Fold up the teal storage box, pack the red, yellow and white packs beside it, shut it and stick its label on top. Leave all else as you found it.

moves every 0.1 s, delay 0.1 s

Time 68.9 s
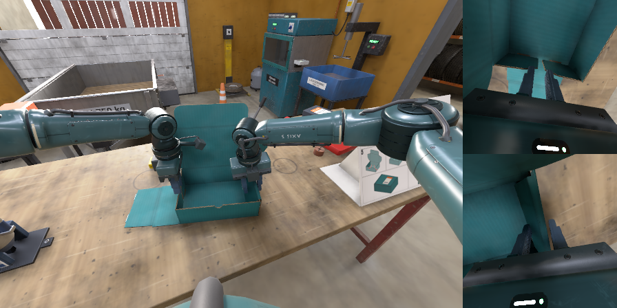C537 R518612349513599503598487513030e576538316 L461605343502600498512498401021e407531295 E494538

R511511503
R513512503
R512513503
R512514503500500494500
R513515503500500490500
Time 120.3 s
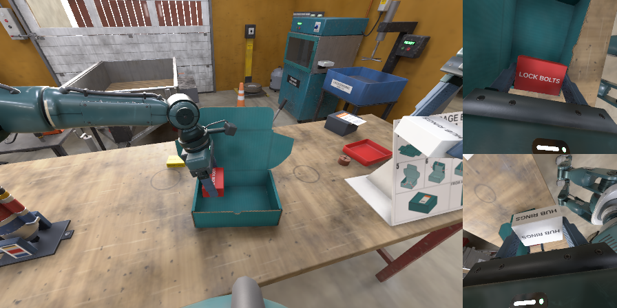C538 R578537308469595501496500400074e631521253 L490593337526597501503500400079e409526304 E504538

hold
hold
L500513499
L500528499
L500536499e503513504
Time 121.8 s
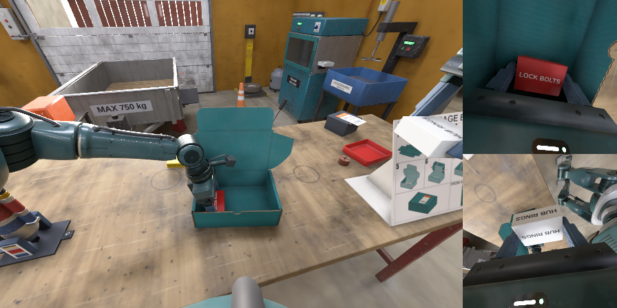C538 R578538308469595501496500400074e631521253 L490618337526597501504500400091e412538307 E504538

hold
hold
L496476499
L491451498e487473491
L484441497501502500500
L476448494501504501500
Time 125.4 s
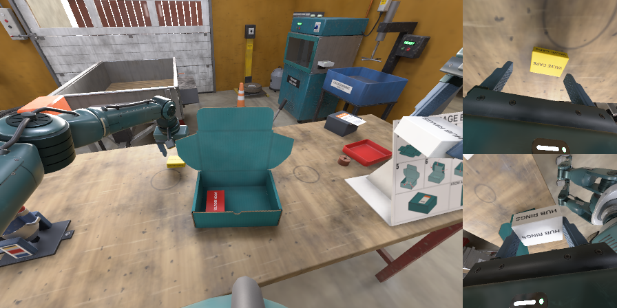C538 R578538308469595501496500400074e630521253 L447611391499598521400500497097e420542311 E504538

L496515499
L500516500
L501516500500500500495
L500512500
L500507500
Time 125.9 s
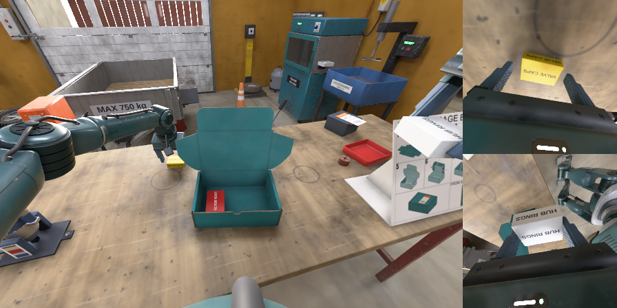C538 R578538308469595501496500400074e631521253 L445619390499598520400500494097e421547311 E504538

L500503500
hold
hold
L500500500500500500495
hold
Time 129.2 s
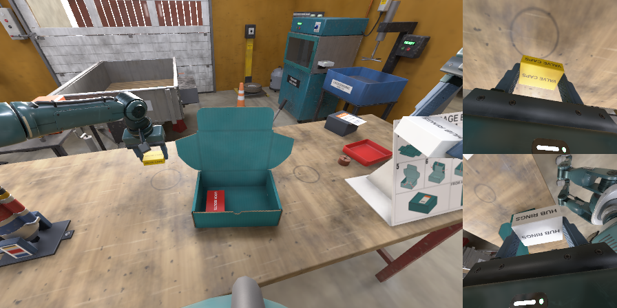C538 R578538308469595501496499400074e631521253 L432601368494598521404500473068e393530294 E504538

L506491446499471500500
L516490447499466500500e492490489
L526489451499465500500e502488499
L533487456499465500500
L539482464499468501500
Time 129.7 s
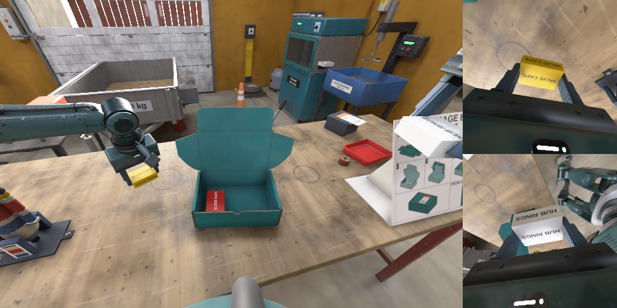C538 R578538308469595501496500400074e631521253 L439595341485598515433501426068e389526289 E504538

L542476473499473500500
L545471484499478500500
L546470492499482500500e537478521
L550477496499483500500e543480522
L553489498500483500500e547488523
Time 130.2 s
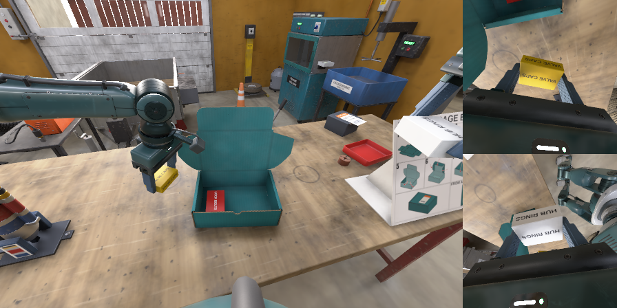C538 R578537308469595501496500400074e631521253 L462581331480598506470500405068e407516300 E504538

L553506499500483500500e549498523
L551520499500484500500e548506521
L549527501500485499500e548513519
L549527504500487499500e547515515
L549523511500492499500e550516512
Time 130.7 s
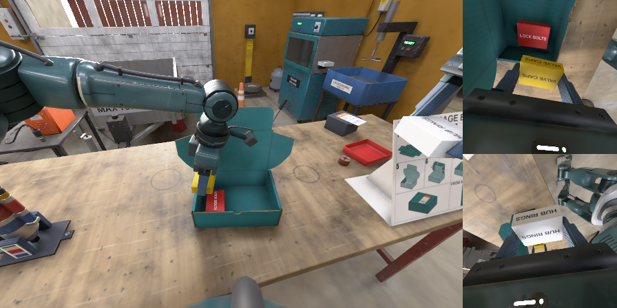C538 R578538308469595501496500400074e631521253 L489588331479598500499500400068e433519311 E504538

L546517517
L529510513
L510504505
hold
L499499500
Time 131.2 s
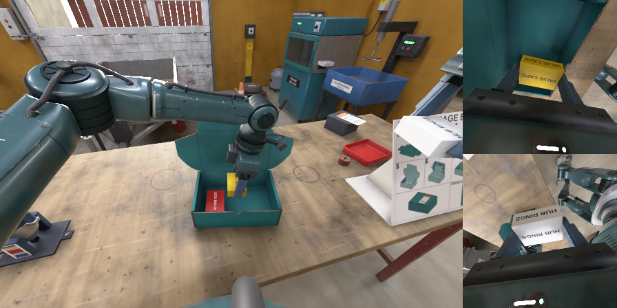C538 R578538308469595501496500400074e630521253 L504594336479598499504500400068e446524313 E504538

hold
hold
L500514501
L500529501500501500500
L500536500
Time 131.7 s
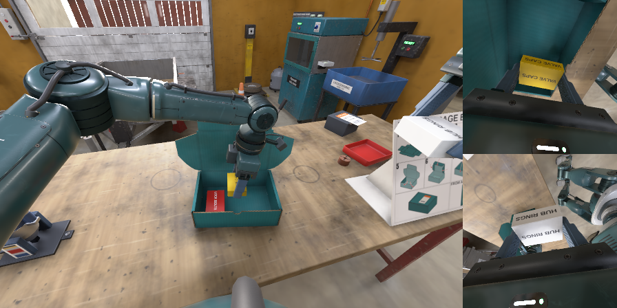C538 R578537308469595501496500400074e631521253 L504598336479598499504500400068e447527313 E504538

L500535500e505518503
L500535500e507516502
L500534500
L500525500
L500514500
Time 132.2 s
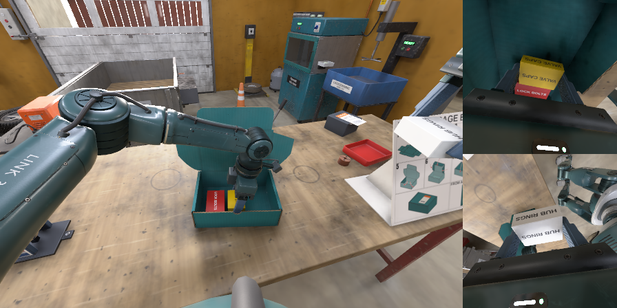C538 R578538308469595501496500400074e631521253 L504616336479598499503500400068e449536314 E504538

L500507500
L500504500500500500513
hold
hold
hold
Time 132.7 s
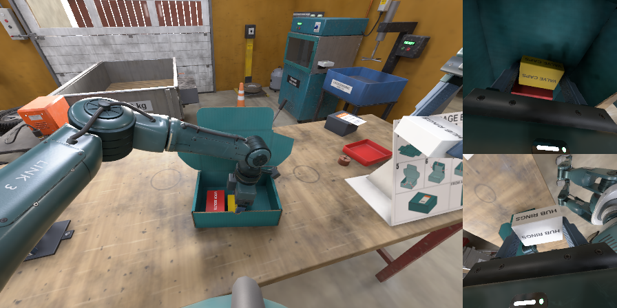C538 R578538308469595501496500400074e631521253 L504619336479598499503500400081e450537314 E504538

hold
hold
R485517508 L500475500
R470534515500499500500 L499450499
R463542519500498500500 L496438497e488464496
R463541519 L493441492500500498495e482464494
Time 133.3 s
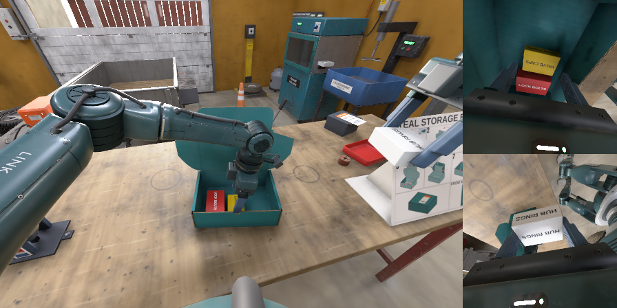C538 R568549314470595500498499400074e629522259 L504603336480598499503500400081e446528314 E504538

R463541519501499500500 L489443485500500494500e469467492
R463541519501498500500 L483447480500500490495e456473489
R462541519 L475451481500500487495e446479485
R462542519500499501500 L467455486499500487495e440484480
R463541519501499501500 L460462496499500487495
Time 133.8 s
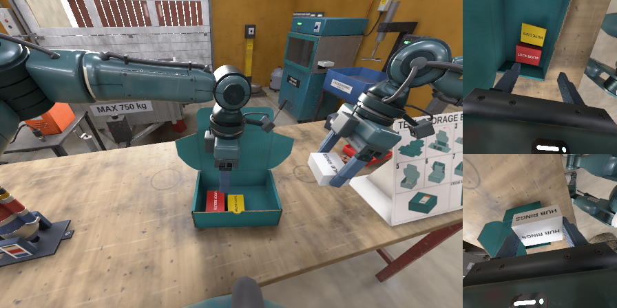C538 R549570324469595499500499400074e621525274 L493575327498600500503500400068e423515307 E504538

R463541519501498500500 L454468506499500487495
R461539520e472507532 L450473513499500487495
R459536520500499500500 L449475516500499488495
R455528521 L449476517500499488495
R454519520501500501500 L450479519499500488495e466510473
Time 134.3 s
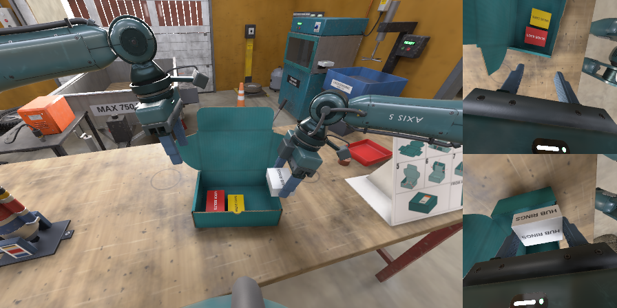C538 R527590334470595498502499400074e605529291 L468560333521598500503499400056e395519292 E504538

R469510513 L454490527499500487495
R488503505 L459502535500500486495
L471517541500500487495
L484528543500500488496
L508536536500500492500
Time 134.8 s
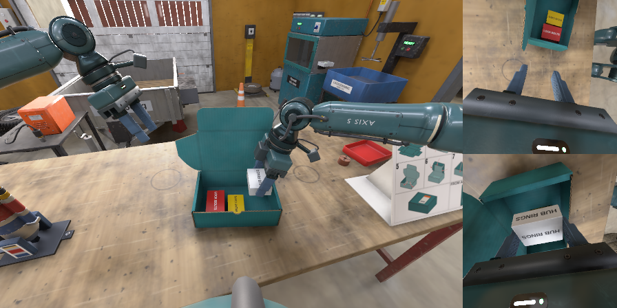C538 R520592337469595499502500400074e598531296 L449563351544590499502497400044e388528288 E504538

L526536525501500496500
L525523512501500499500e513506514
L511509504e506500506
Le501496500
hold
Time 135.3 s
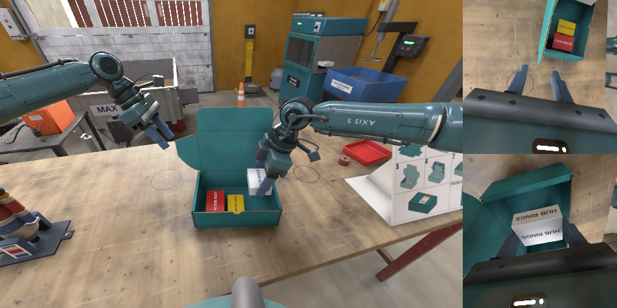C538 R520592337469595499502500400074e598531296 L456574358547588499502498400044e393531294 E504538

L501499500
hold
hold
R500515500
R500529500
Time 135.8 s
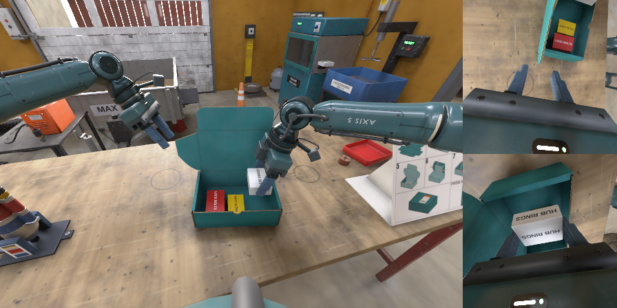C538 R520594337469595500502500400074e598532296 L456573358547588499502498400044e393531294 E504538

R500536500
R500535500
R500535499
R500533499
R500525500
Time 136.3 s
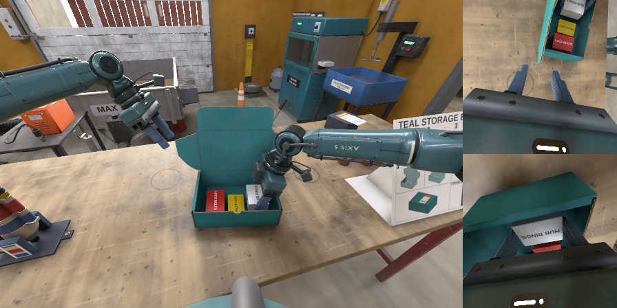C538 R520613337469595499502500400074e597541297 L456573358547588499502498400044e393531294 E504538

R500514500
R500507500e498501501
R500503500500500500513e498499501
R500502500e499498501 Le499502499
hold
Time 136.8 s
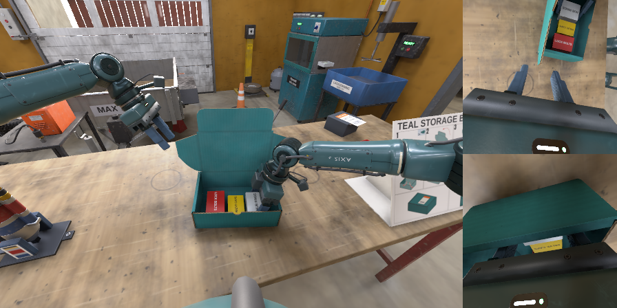C538 R520618337469595499502500400087e596543298 L456574358547588499502498400044e393531294 E504538

L500500500
hold
hold
hold
R500476500
R501451499
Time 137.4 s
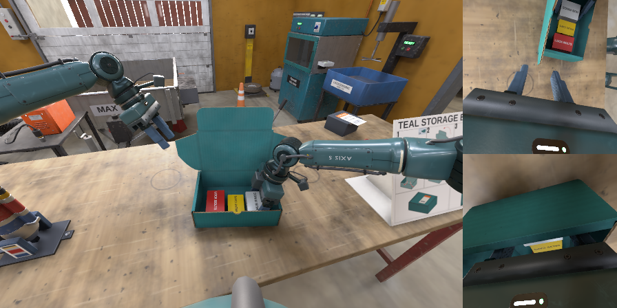C538 R520617337469595499502500400087e596541298 L456573358547588499502498400044e393531294 E504538

R502440494
R506446487500500500495
R517454479499500500500
R527462476
R535464490499500500495
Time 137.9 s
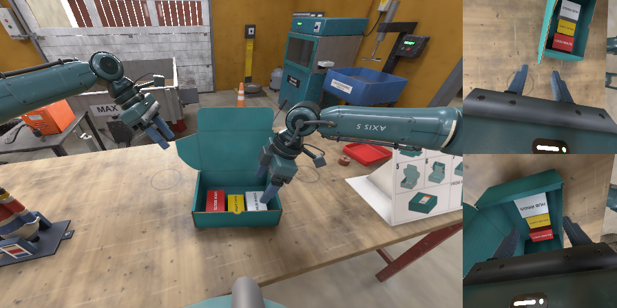C538 R525589330469595499502500400082e606529290 L456573358547588499502498400044e393531294 E504538

R539463510
R541463522499500500495e512488486
R542463524
R539465527499500499495
R536469533
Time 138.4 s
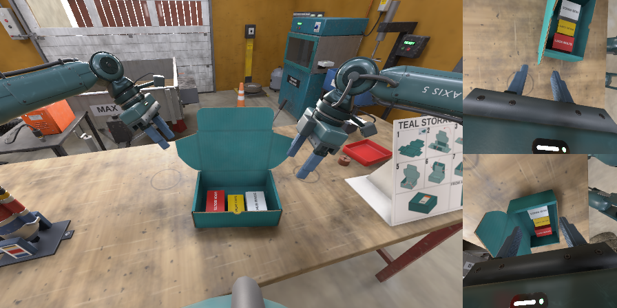C538 R545570337468595499502499400068e613523283 L456573358547588499502498400044e393531294 E504538

R530475543499500499495
R521483548
R498503541500500500495
R479521530
R479520516500500499495
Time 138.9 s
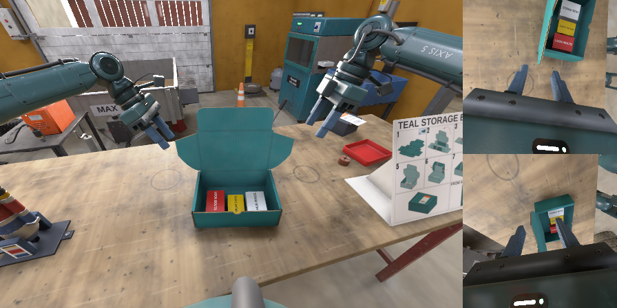C538 R554563358468595497502498400057e600523293 L456574358547588499502498400044e393531294 E504538

R491508506
R499501501501500500495
hold
hold
R496510500 L504509500
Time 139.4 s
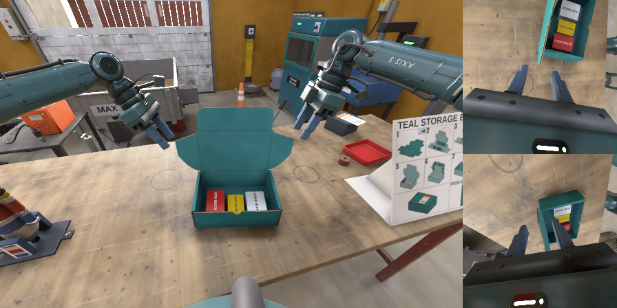C538 R550566360469595497503498400047e598524295 L456573358547588499502498400044e393531294 E504538

R493519500500500500480 L509518499500499500482
R492524500e499506502 L512523499
R493522500 L512521500
R496514499 L507512500
L502505500
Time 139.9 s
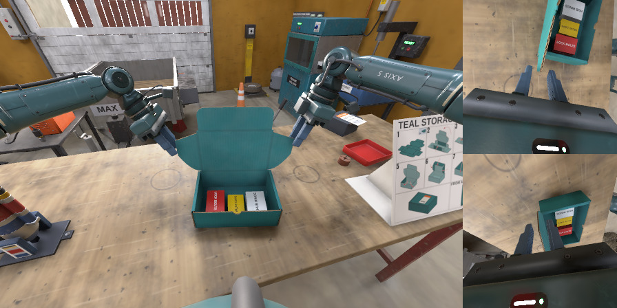C538 R547576360469595497503498400027e598527295 L461582358547588500503498400026e394535295 E504538

R500500500
R500499500500500500474 L500500500500500500474
hold
hold
hold
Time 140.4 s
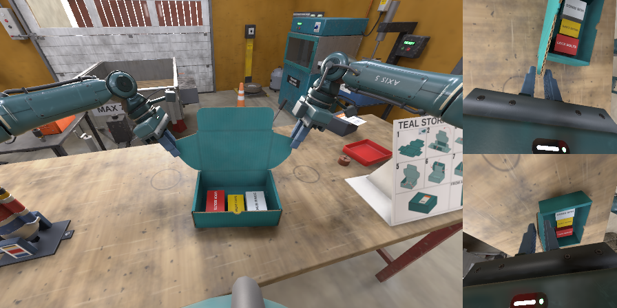C538 R547576360469595497503498400007e598527295 L461583358547588500503498400008e394535295 E504538

hold
R500500500
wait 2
R500500497500505500500 L500499497500495500500
R500500494500512500500 L500499494500489500500
R499500489500520499500 L502499489500480501500
